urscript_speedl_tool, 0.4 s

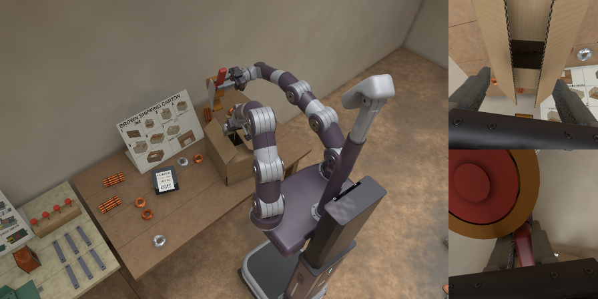R -37 1038 1203, -90 2 -44, 42 33 -85, 26. L 41 1192 1054, -10 93 35, -96 0 -28, 94. Base. Camera 1494, -1 78 62, 100 1 0

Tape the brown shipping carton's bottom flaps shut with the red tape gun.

speedl(in_tool([0.001, -0.001, -0.003, 0.00, 0.00, 0.00]), a=5) # right
rq_move(215) # right
speedl(in_tool([0.035, 0.000, 0.059, 0.00, 0.00, 0.00]), a=5) # left
rq_move(0) # left
set_base([0.000, 0.000, 0.002])
